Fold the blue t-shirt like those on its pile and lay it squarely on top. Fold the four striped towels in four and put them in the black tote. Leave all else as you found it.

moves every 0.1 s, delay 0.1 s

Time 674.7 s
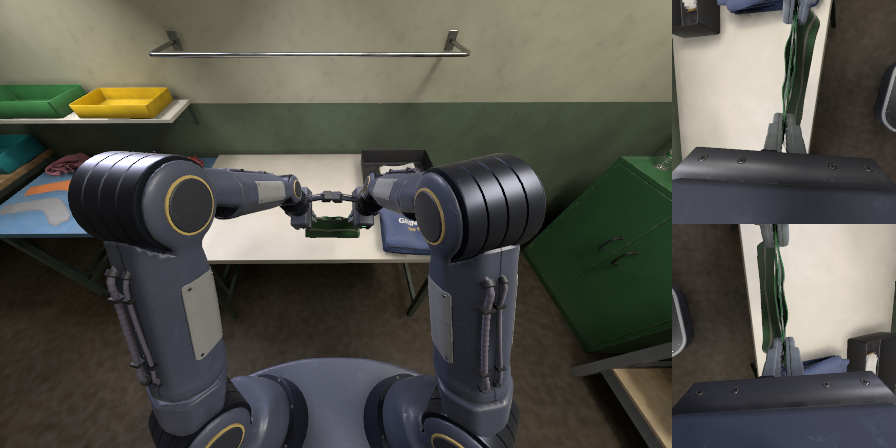C549 R512643380477588541498458591004e534544293 L481643379522588542502542409004e453543294 E500549

hold
B501500500
B506499499
B514498497
B522496496
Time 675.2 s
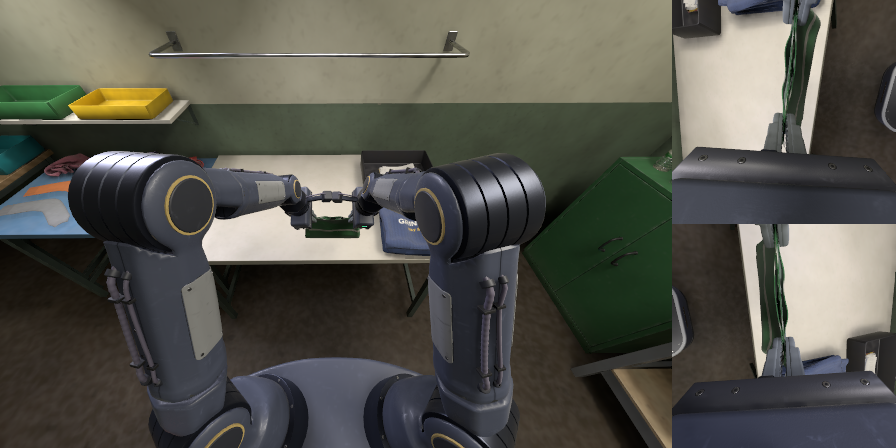C549 R512643380477588541498457590004e534544295 L481642380522588542502543410004e453543296 E500549

B530495495
B537494493
B544493491
B550491490
B555490489
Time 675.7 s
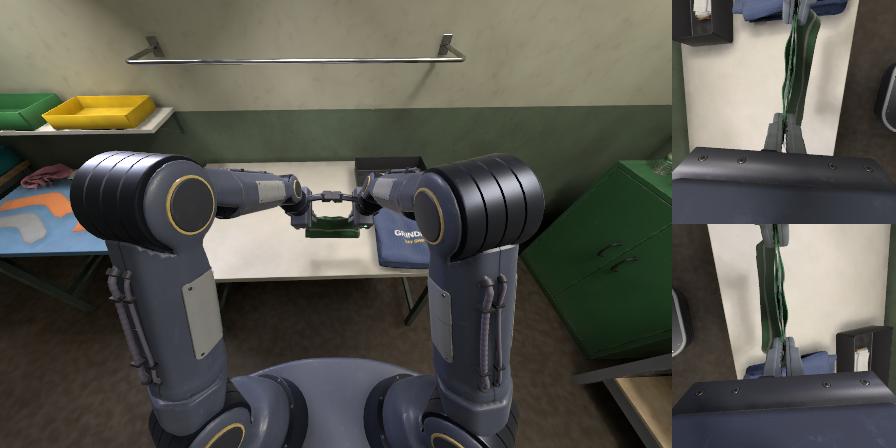C549 R512643380477588541498458591004e534544294 L481643380522588542502542409004e453543295 E500549

B560490488
B562489488
B565489488
B566488487
B568488486
